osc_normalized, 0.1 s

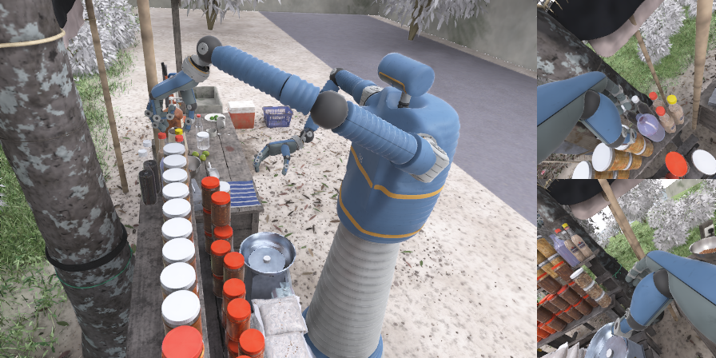R 507 -288 639, 28 84 -46, 95 -29 4, 125, tips 26 -1 198, 37 150 200, 7 150 200, -22 151 194. L 912 130 1071, -1 0 -100, -99 13 1, 57, tips 27 -33 197, 42 -116 199, 11 -117 199, -19 -65 107. Camera 682 1306 1624, -9 -83 -55, -100 6 7

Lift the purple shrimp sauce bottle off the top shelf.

[-0.041, -0.005, -0.140, 0.048, -0.007, -0.024, -0.62, 0.000, 0.000, 0.000, 0.000, 0.000, 0.000, 0.000, 0.000, 0.000, 0.000, 0.000, 0.000, 0.051, -0.035, -0.043, 0.000, 0.000, 0.000, 0.25, 0.000, 0.000, 0.000, 0.000, 0.000, 0.000, 0.000, 0.000, 0.000, 0.000, 0.000, 0.000]
